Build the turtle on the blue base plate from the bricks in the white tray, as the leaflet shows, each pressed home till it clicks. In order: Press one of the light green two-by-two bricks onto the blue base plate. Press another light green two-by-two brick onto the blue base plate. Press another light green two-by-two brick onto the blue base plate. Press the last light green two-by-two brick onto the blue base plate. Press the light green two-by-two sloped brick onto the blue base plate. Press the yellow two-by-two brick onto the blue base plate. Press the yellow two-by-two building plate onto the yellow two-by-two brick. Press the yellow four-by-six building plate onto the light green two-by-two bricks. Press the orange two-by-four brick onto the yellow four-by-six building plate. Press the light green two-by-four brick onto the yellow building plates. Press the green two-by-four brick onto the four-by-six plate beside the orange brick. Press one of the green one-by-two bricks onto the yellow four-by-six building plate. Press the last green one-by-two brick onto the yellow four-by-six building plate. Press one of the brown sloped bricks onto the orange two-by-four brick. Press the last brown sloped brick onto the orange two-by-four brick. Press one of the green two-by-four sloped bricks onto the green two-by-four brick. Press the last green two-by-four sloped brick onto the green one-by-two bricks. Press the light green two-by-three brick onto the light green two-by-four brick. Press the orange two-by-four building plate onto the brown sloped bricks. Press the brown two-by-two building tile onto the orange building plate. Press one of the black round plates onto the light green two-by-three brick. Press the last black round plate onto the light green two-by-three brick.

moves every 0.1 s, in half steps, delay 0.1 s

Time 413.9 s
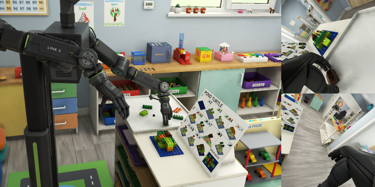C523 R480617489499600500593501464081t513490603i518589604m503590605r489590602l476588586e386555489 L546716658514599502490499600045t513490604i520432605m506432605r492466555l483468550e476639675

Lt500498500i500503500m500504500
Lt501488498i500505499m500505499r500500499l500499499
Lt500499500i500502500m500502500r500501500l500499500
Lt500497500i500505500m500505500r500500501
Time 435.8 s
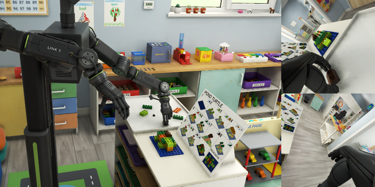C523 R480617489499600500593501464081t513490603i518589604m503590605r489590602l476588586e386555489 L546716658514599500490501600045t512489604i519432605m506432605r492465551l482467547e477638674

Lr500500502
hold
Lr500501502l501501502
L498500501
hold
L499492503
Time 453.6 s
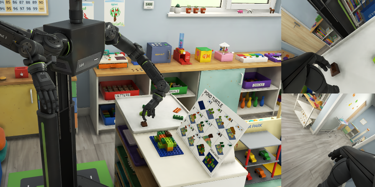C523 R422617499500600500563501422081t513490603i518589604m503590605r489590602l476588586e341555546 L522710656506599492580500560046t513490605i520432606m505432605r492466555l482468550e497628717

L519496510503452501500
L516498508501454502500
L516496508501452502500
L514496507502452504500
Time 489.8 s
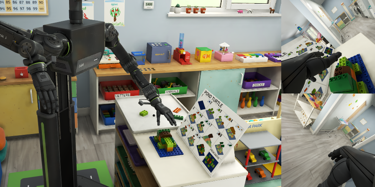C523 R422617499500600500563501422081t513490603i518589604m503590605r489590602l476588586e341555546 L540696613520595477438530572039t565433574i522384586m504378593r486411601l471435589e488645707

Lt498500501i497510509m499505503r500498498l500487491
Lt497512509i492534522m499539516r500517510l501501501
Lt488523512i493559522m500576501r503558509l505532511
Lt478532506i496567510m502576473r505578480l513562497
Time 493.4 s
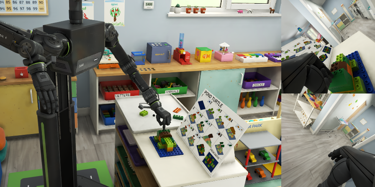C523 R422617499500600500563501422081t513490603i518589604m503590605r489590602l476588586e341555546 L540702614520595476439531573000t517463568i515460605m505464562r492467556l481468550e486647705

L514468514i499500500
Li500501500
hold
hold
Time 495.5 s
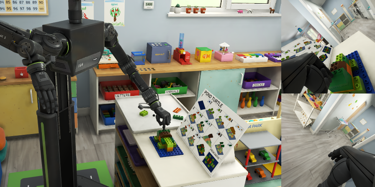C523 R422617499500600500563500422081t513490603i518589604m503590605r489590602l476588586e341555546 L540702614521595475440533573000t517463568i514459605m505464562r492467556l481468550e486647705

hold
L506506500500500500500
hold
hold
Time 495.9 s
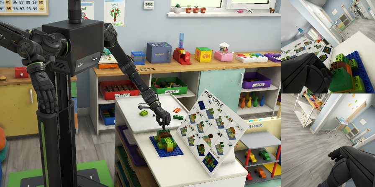C523 R421617499500600500563500422081t513490603i518589604m503590605r489590602l476588586e341555546 L540703614521594474440533573000t517463568i514459605m505464562r492467556l481468550e485647705

hold
Li499499500
hold
L501506502i499498501
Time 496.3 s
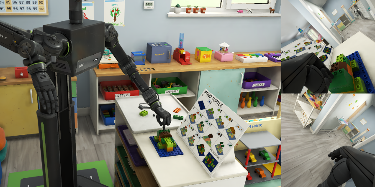C523 R422617499500600500563500422081t513490603i518589604m503590605r489590602l476588586e341555546 L540702613521594474440533573000t517463568i515462604m505464562r492467556l481468550e485648705

L499510503503500503500
L497516503504500505500
L498510505504498505500
L498498505i499497501
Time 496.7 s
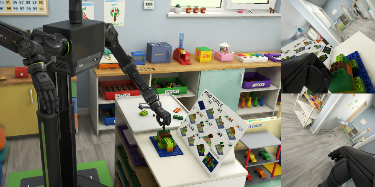C523 R422617499500600500563500422081t513490603i518589604m503590605r489590602l476588586e341555546 L540702613521594475440533573000t517463568i515462604m505464562r492467556l481468550e486647705

L506480509
L516462513
L516462513i500501500
L511476511
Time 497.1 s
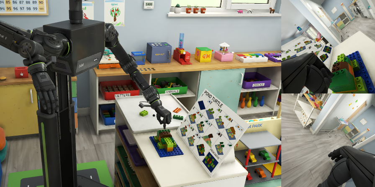C523 R422617499500600500563501422081t513490603i518589604m503590605r489590602l476588586e341555546 L540701614519595476439531573000t517463568i514459605m505464562r492467556l481468550e487645707

hold
hold
L498502501
hold
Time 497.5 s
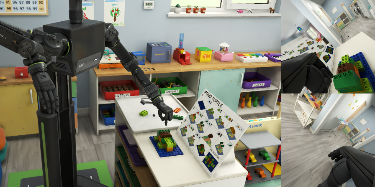C523 R422617499500600500563501422081t513490603i518589604m503590605r489590602l476588586e341555546 L542696616519595477439530573000t517463568i514460605m505464562r492467556l481468550e489643708

L496506500
L488516492500502500500
L481524486
L484528487
L491524495
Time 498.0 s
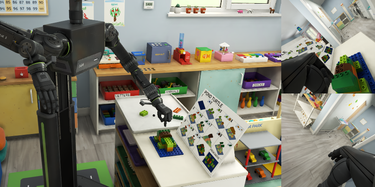C523 R422617499500600500563501422081t513490603i518589604m503590605r489590602l476588586e341555546 L541698614519595476439530573000t517463568i514460605m505464562r492467556l481468550e488645707

L496520500
L498516501
L498516501
L500514500
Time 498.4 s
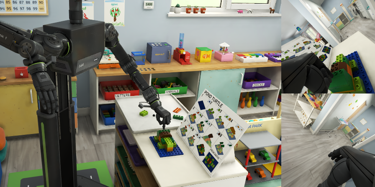C523 R422617499500600500563501422081t513490603i518589604m503590605r489590602l476588586e341555546 L540702613519595476439530573000t517463568i514460605m505464562r492467556l481468550e486646706

L501514502
L499518503
L499522503
L501526502
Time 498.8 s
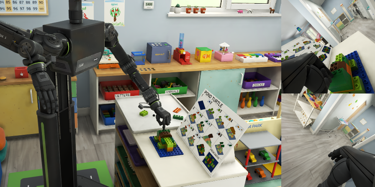C523 R422617499500600500563500422081t513490603i518589604m503590605r489590602l476588586e341555546 L540702613520595476439531573000t517463568i514460605m505464562r492467556l481468550e486647705

L500530500
L500534500
L500538500
L501540502
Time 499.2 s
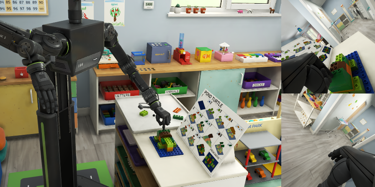C523 R421617499500600500563500422081t513490603i518589604m503590605r489590602l476588586e341555546 L540702614520595475440532573000t517463568i514460605m505464562r492467556l481468550e486647705

hold
L502540499i500501500
L502540499
hold
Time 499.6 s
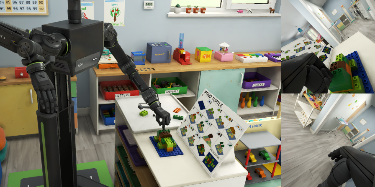C523 R421617499500600500563500422081t513490603i518589604m503590605r489590602l476588586e341555546 L539703614521594474440533573000t517463568i514459605m505464562r492467556l481468550e486647705

hold
L500530500
L500518500
L500506500
L503492501
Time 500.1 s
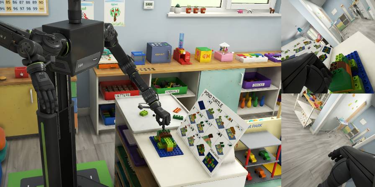C523 R422617499500600500563500422081t513490603i518589604m503590605r489590602l476588586e341555546 L540703614520595475440532573000t517463568i514460605m505464562r492467556l481468550e486647705

L509476507i500499500
L516460513i500499500
L514466514
Li500499501
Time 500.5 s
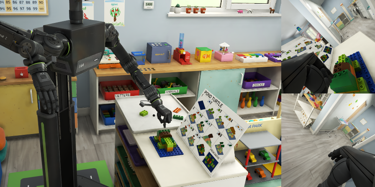C523 R422617499500600500563501422081t513490603i518589604m503590605r489590602l476588586e341555546 L541698615519595476439530573000t517463568i515461604m505464562r492467556l481468550e488645707

L502496506
hold
hold
hold
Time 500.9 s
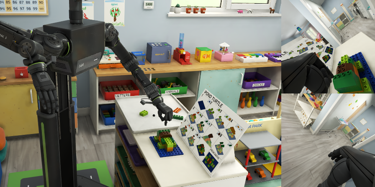C523 R422617499500600500563501422081t513490603i518589604m503590605r489590602l476588586e341555546 L542697615519595476439530573000t517463568i515460604m505464562r492467556l481468550e489643708

Lt500499502i499497501m500500501
Lt500501514i499485503m499499509
Lt498516531i501469503m499489528
Lt496536534i503460500m499463540
Lt496544521i504465497m501452532l501500500
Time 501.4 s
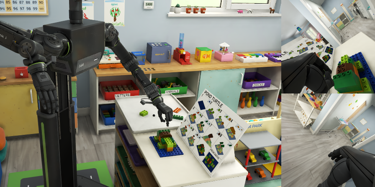C523 R422617499500600500563501422081t513490603i518589604m503590605r489590602l476588586e341555546 L542697615519595476439530573008t516469591i514438608m504459582r492467556l481468550e489643708

Li505480496m501462515
Lt499517498m501478501
Li502497499
Lm500495499
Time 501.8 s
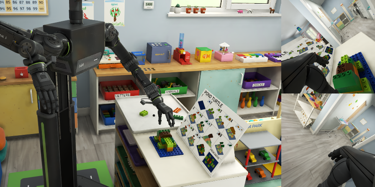C523 R422617499500600500563501422081t513490603i518589604m503590605r489590602l476588586e341555546 L542697615519595476439530573081t513509604i519414605m505413606r492467556l482468550e489643708

Lt500499500i500499500m500501500
L493500520504492500500i500501500m500501500
L486498546510482503500t500484503i500509502m500510500r500499499l500499499
L480498579515470505500t500497501i500502500m500503500r500499500l500499500
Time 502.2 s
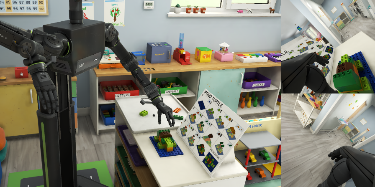C523 R422617499499600500563501422081t513490603i518589604m503590605r489590602l476588586e341555546 L542697617519596478437529572081t513508604i520414605m505412605r492467556l482468550e488643709

L479498603520462507500e460478551
L486500620522458511500m500498500
L496500629522458511500
L513502633520458511500r500501500
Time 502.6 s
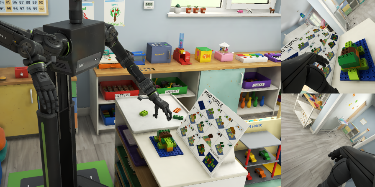C523 R422617499500600500563501422081t513490603i518589604m503590605r489590602l476588586e341555546 L539696634518598492422519560077t513505605i520416605m505416605r492466555l482467550e482641716

L531502634520462511500
L551502631518466512500
L566502625515468511500
L583504613513472510500
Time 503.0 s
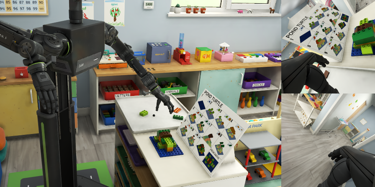C523 R422617499500600500563500422081t513490603i518589604m503590605r489590602l476588586e341555546 L544696657511599506410508543077t513506605i520416605m505416605r492467555l482467550e480632725

L594508604510476509500
L601514589507482508500
L597524575506486504500
L580536554
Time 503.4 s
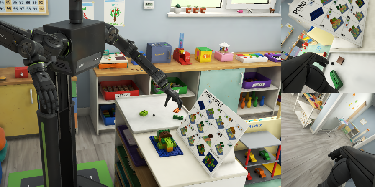C523 R422617499500600500563500422081t513490603i518589604m503590605r489590602l476588586e341555546 L559698674504599512405500531077t513506605i520416605m505416605r492467555l482467550e486626726

L555546536503494501500
L532540520
L514526507
hold
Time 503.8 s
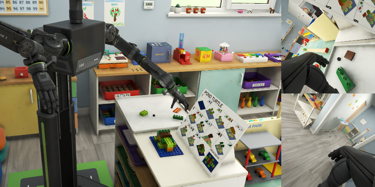C523 R423617499500600500563500422081t513490603i518589604m503590605r489590602l476588586e341555546 L569704680502599513404499528077t513506605i520416605m505416605r492467555l482467550e490629721

hold
hold
L496520491501500497500
L495540483
L495552483
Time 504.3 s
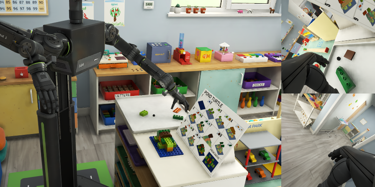C523 R422617499500600500563500422081t513490603i518589604m503590605r489590602l476588586e341555546 L569705680503599513404499528077t513506605i520416605m505416605r492467555l482467550e490631720

L496552491499502498500
L497546497
L497540499
L498526501
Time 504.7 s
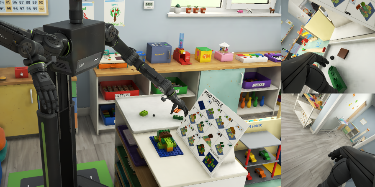C523 R422617499500600500563501422081t513490603i518589604m503590605r489590602l476588586e341555546 L568714678504599513404500528077t513506605i520416605m505416605r492467555l482467550e489637716

hold
hold
hold
Lt500498500i500503500m500502500
Lt500492500i500509500m500508500
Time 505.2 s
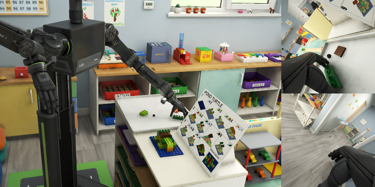C523 R422617499500600500563501422081t513490603i518589604m503590605r489590602l476588586e341555546 L568717678504599513404500529077t513505605i520416605m505416605r492467555l482467550e489638714

Lt500492500i500506500m500503500
Lt500489501i500505501m500505500r500500499l500500499
Lt500501500i500502500m500502500r500499500l500501500
Li500499500m500505500
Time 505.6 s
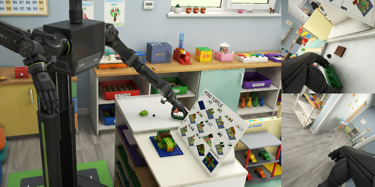C523 R422617499500600500563501422081t513490603i518589604m503590605r489590602l476588586e341555546 L568717678504599513404500529062t513496605i520422606m505421605r492467555l482467550e488638714

L500502500t500504499i500498500m500505500r500500501
Lt500492500i500504500r500500499
Lt501472498i499514500m500512498r500500498l501499498
Lt503457492i499523498m500519496
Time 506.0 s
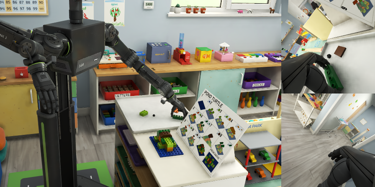C523 R422617499500600500563501422081t513490603i518589604m503590605r489590602l476588586e341555546 L568717678504599513404500529060t513498605i520424606m505425605r492466555l482468550e489638714

L498500501t503457490i499522498m500522495r500500498
L498490501t503456488i499524497m499525494r500500498l500500498
L500476500r500500498
L500460500r500500498l500500498e508468525
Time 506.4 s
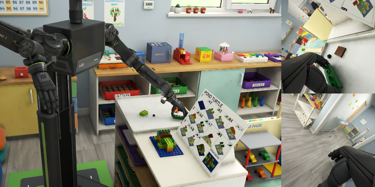C523 R422617499500600500563501422081t513490603i518589604m503590605r489590602l476588586e341555546 L568716678504599513404500529057t513495605i520426606m505426605r492466552l482467547e488638714

L500450500t503458489i498523497m500523494r500500498l501500498
L498460501t502464493i499519498m500519496r500500498
Lt501472496i499515499m500515497r500500498l500500498
Lt500478498i499511500m500511499r500500498
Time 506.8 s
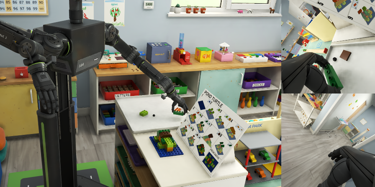C523 R422617499500600500563501422081t513490603i518589604m503590605r489590602l476588586e341555546 L568708678505599514404500529057t513496605i520426605m505426605r492466550l483467545e489633718

Lt500482499i499509500m500509499r500499498
Lt500485499i500508500m500508499l500499499
Lt501482499i500509500m500511499
L497492499500508500500t502471496i499514499m500516497r499499499
